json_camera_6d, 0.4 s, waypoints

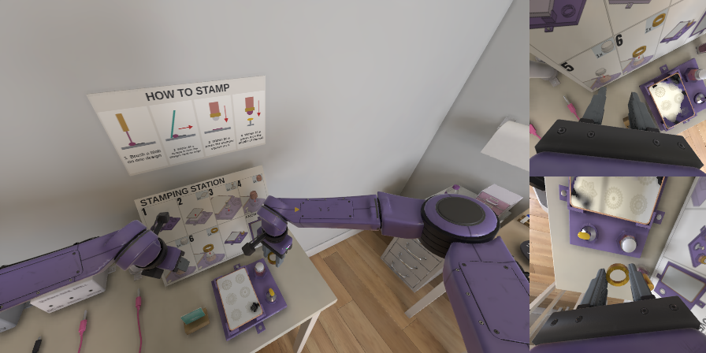R 27 255 626, 0 78 62, -75 -41 52, 39. L -251 250 564, 6 55 83, 98 13 -16, 40. Base. Camera 1464, 0 -78 -62
{"right": {"position": [0.027, 0.255, 0.626], "rotation": [-0.665, 0.467, -0.583, -0.747, -0.411, 0.522], "gripper": 0.039}, "left": {"position": [-0.251, 0.250, 0.564], "rotation": [0.193, -0.822, 0.535, 0.979, 0.126, -0.159], "gripper": 0.040}, "base": [0.000, 0.000, 0.000]}

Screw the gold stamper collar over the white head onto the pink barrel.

{"right": {"position": [-0.007, 0.264, 0.626], "rotation": [-0.243, 0.603, -0.760, -0.970, -0.152, 0.190], "gripper": 0.035}, "left": {"position": [-0.251, 0.250, 0.564], "rotation": [0.193, -0.823, 0.535, 0.979, 0.126, -0.159], "gripper": 0.040}, "base": [0.000, 0.000, 0.000]}
